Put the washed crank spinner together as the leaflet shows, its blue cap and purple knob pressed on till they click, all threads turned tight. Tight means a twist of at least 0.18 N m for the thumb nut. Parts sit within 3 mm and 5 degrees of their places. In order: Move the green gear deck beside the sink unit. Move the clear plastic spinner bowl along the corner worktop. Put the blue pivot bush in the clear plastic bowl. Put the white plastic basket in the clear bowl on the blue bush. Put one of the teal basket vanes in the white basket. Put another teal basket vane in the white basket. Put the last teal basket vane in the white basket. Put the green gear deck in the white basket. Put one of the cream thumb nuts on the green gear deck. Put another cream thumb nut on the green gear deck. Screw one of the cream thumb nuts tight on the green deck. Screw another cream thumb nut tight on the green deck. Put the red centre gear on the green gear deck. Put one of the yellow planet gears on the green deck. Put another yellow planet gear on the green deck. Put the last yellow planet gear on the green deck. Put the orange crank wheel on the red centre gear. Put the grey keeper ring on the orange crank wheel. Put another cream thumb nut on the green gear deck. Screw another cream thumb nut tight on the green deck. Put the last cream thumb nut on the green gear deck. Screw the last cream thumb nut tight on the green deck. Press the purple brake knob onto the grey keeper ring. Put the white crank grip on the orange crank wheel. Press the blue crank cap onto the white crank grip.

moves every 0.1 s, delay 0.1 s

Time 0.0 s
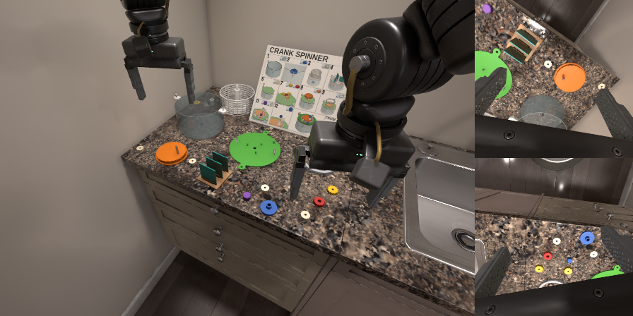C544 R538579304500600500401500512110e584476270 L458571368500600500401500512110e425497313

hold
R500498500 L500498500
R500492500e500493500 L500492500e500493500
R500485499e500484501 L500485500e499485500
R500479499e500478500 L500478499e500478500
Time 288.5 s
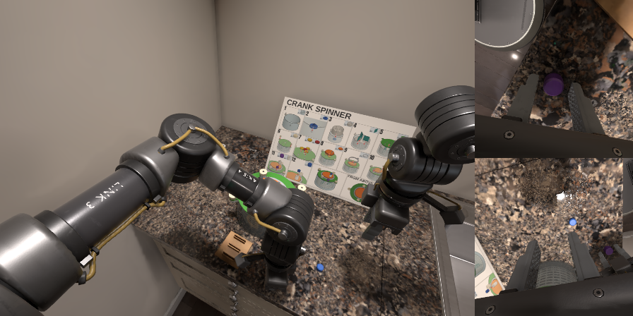C544 R574622314500600500456500410035e626528293 L523671303500600500510500599038e475572326

hold
L500499500500500500462
hold
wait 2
L500500500
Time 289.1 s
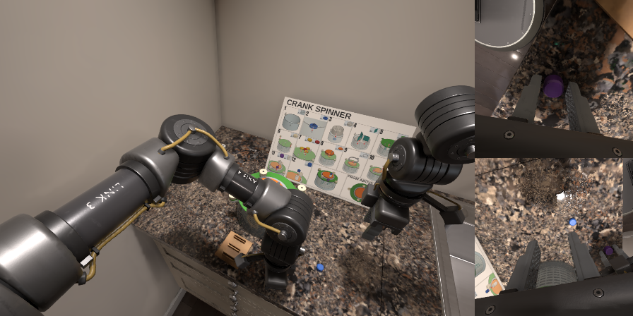C544 R574622314500600500456500410035e626528293 L523671303500600500510500599024e475573326

hold
hold
hold
L500493500
L500487500
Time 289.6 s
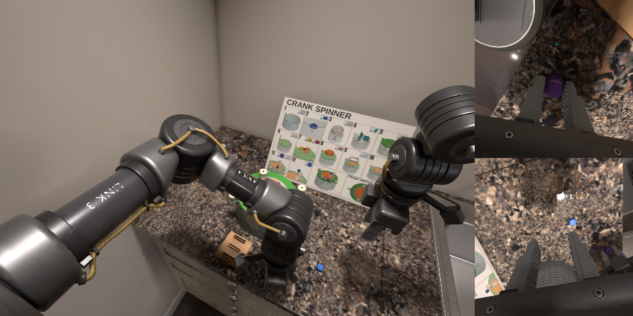C544 R574622314500600500456500410035e626528293 L523671303500600500510500599023e475573326

L500483500
L499485499
L500490500
hold
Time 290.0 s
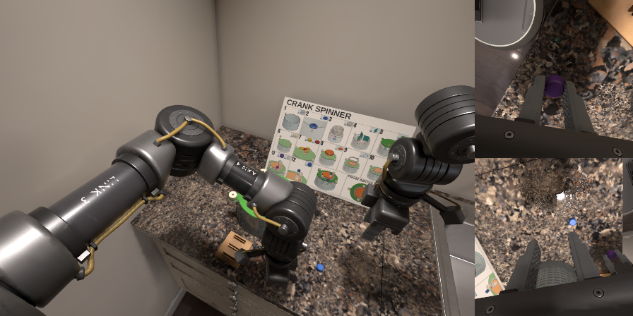C544 R574622314500600500456500410035e626528293 L523664303500600500510500599023e474568327

hold
hold
B500500497
B500500490
B500500478
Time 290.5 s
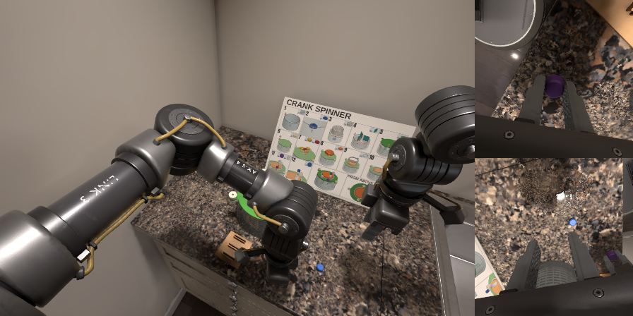C544 R574622314500600500456500410035e626528293 L523664304500600500510500599023e475568327

R501500499 L501500499 B500500466
B500500456
B500500447
R501500499 B500500439
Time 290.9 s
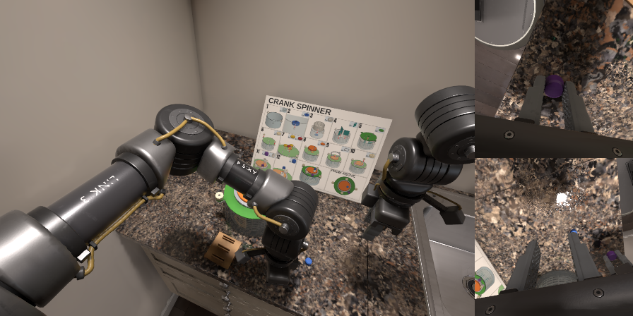C544 R574622314500600500456500410035e626528293 L524664303500600500510500599023e475568327

L500499499 B500500432
R500500499 B500500427
R501500499 B500500424
B500500422
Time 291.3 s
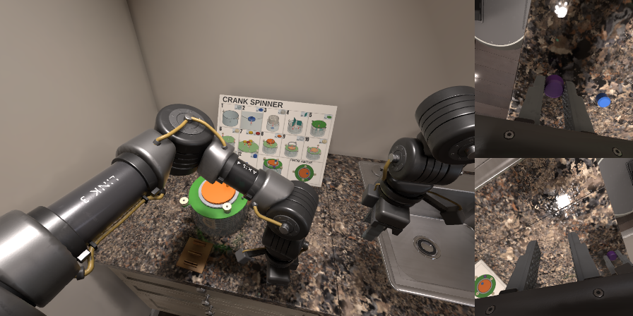C544 R574622314500600500456500410035e626528293 L524664303500600500510500599023e475568326

B500500423
R499499499 L500500500 B500500424
B500500428
B500500433
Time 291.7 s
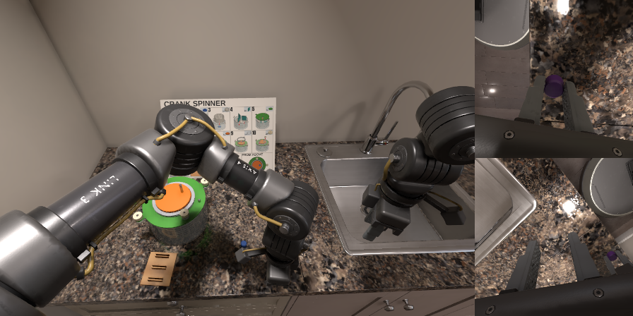C544 R574622314500600500456500410035e626529293 L523664303500600500510500599023e474568327

B500500439
B500500448
L499500500 B500500457
R498500501 B500500467
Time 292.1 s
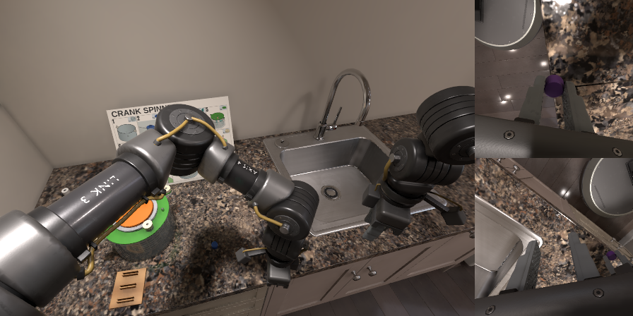C544 R574622314500600500456500410035e626528293 L523664303500600500510500599023e475568327

L498500500 B500500478
B500500489
L498500501
hold
